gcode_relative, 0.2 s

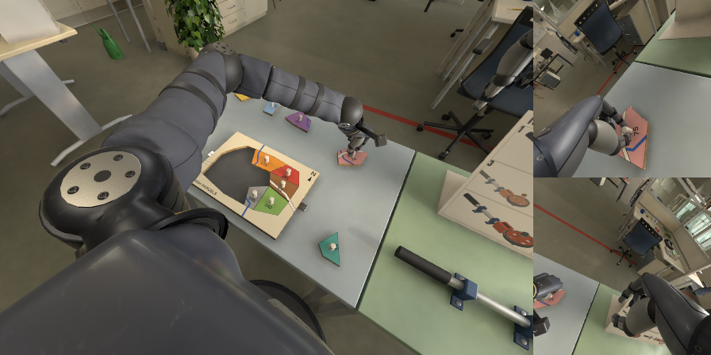R 611 13 331, 0 0 -100, 100 0 0, 12, tips 15 28 124, 16 66 126, 6 43 74, -10 40 66, -21 39 60. L 641 183 29, 0 0 -100, -99 17 0, 2, tips 15 -33 124, 16 -58 126, 7 -43 72, -10 -40 64, -22 -39 57. Base. Head 45 55. Camera 101 51 556, 40 41 -82, 71 -70 0

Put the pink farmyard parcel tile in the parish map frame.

T1 G91 G1 X0.0 Y0.0 Z0.0 A0.0 B0.0 C0.0 S12.0
T2 G91 G1 X0.1 Y0.1 Z2.4 A0.0 B0.0 C0.0 S0.0
T2 M100 (middle) 0.0 -0.2 -1.6
T2 M100 (ring) 0.0 0.2 -2.6
